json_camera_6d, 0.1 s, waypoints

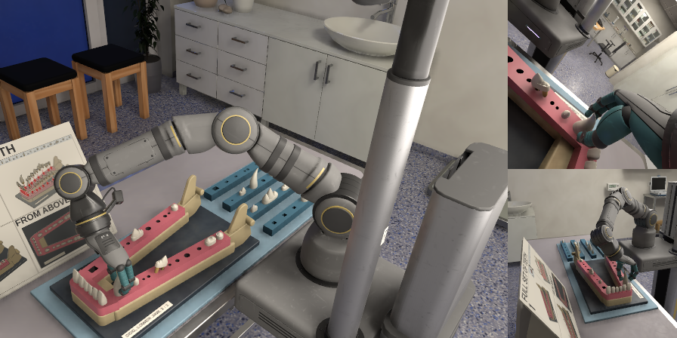R -264 223 907, -7 84 54, 69 43 -59, 27, tips 12 18 105, 19 57 106, 5 58 106. Base. Camera 1608, 7 -84 -54
{"arm": {"position": [-0.264, 0.223, 0.907], "rotation": [0.724, -0.330, 0.606, 0.686, 0.430, -0.587], "gripper": 0.027, "thumb": [0.012, 0.018, 0.105], "index": [0.019, 0.057, 0.106], "middle": [0.005, 0.058, 0.106]}, "base": [0.000, 0.000, 0.000]}

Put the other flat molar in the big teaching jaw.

{"arm": {"position": [-0.268, 0.146, 0.910], "rotation": [0.913, -0.165, 0.372, 0.401, 0.518, -0.755], "gripper": 0.030, "thumb": [0.013, 0.018, 0.105], "index": [0.020, 0.061, 0.105], "middle": [0.005, 0.060, 0.105]}, "base": [0.001, 0.000, 0.000]}
